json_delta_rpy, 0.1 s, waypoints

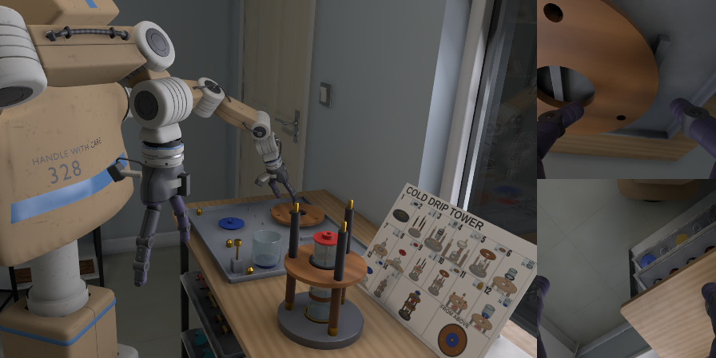R 365 -183 320, 0 0 -100, 0 100 0, 126, tips 0 -74 146, 0 74 147. L 335 776 58, 25 34 -91, -81 59 0, 73, tips 0 45 146, 0 -45 147. Base. Camera 694 -810 687, -25 91 -33, 96 27 5

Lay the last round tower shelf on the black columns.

{"right": {"position": {"x": 0.0, "y": -0.1, "z": 0.0}, "rotation": {"roll": 0.1, "pitch": -0.1, "yaw": 0.0}, "index": {"index_x": 0.0, "index_y": -0.1, "index_z": 0.0}}, "left": {"position": {"x": -0.3, "y": -0.5, "z": -25.9}, "rotation": {"roll": -0.2, "pitch": 0.4, "yaw": -0.1}, "grip": 0.40, "thumb": {"thumb_x": 0.0, "thumb_y": -12.6, "thumb_z": 0.0}, "index": {"index_x": 0.0, "index_y": 12.4, "index_z": 0.0}}, "base": {"forward": -0.2, "left": 0.2, "turn_left": 0.0}}
